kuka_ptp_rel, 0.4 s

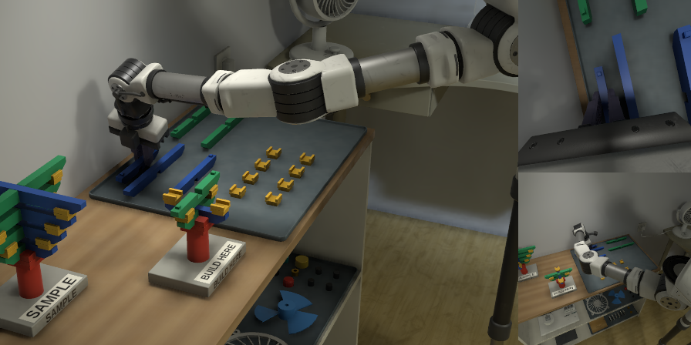R joints -16 79 92 53 77 68 83, 891 -214 26, -1 -41 -91, -91 39 -17, 13. Torso joints 678. Base. Camera 647 1374 814, 0 -89 -46, -100 -1 1

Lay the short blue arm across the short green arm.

PTP_REL {A1 -2.93, A2 2.23, A3 -0.06, A4 5.14, A5 0.09, A6 0.56, A7 -5.27}
GRIP(0.1)
